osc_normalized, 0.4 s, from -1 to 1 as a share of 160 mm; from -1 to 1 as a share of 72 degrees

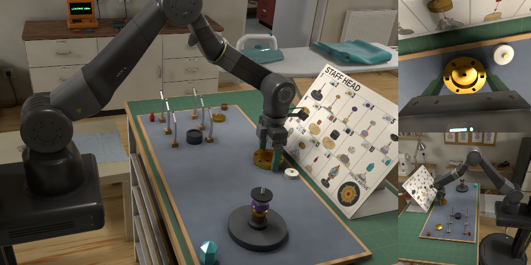R 673 -38 892, 0 0 -100, -7 -100 0, 91. Base. Camera 146 -908 1539, 28 82 -50, 95 -30 4

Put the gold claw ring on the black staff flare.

[0.001, -0.007, 0.012, 0.000, 0.000, 0.000, -0.48, 0.000, 0.000, 0.000]
